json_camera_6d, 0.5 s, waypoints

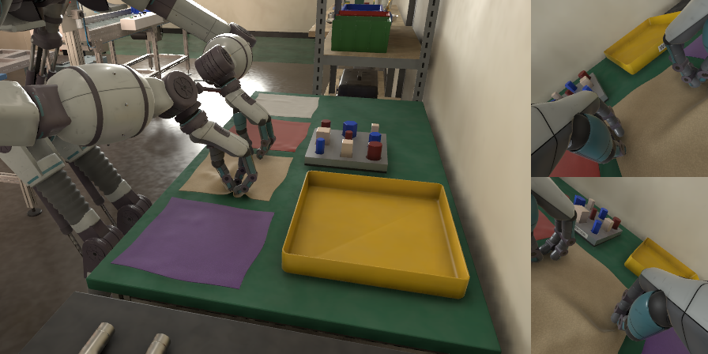R -86 18 999, -2 88 48, 100 5 -5, 0, tips 17 64 149, 31 67 155, 6 79 151. L -40 -76 1174, -2 88 47, -93 -18 30, 7, tips 22 -56 153, 30 -88 154, 6 -78 155. Base. Camera 1303, 0 -88 -47
{"right": {"position": [-0.086, 0.018, 0.999], "rotation": [0.073, -0.476, 0.876, 0.997, 0.055, -0.053], "gripper": 0.000, "thumb": [0.017, 0.064, 0.149], "index": [0.031, 0.067, 0.155], "middle": [0.006, 0.079, 0.151]}, "left": {"position": [-0.040, -0.076, 1.174], "rotation": [-0.354, 0.434, -0.829, -0.935, -0.182, 0.305], "gripper": 0.007, "thumb": [0.022, -0.056, 0.153], "index": [0.030, -0.088, 0.154], "middle": [0.006, -0.078, 0.155]}, "base": [0.000, 0.000, 0.000]}

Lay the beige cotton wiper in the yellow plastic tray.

{"right": {"position": [-0.086, 0.020, 1.000], "rotation": [0.080, -0.474, 0.877, 0.997, 0.060, -0.058], "gripper": 0.000, "thumb": [0.025, 0.086, 0.137], "index": [0.029, 0.044, 0.144], "middle": [0.006, 0.078, 0.151]}, "left": {"position": [-0.042, -0.074, 1.175], "rotation": [-0.364, 0.430, -0.826, -0.931, -0.193, 0.309], "gripper": 0.000, "thumb": [0.022, -0.063, 0.150], "index": [0.030, -0.079, 0.153], "middle": [0.006, -0.072, 0.153]}, "base": [0.001, 0.000, 0.000]}
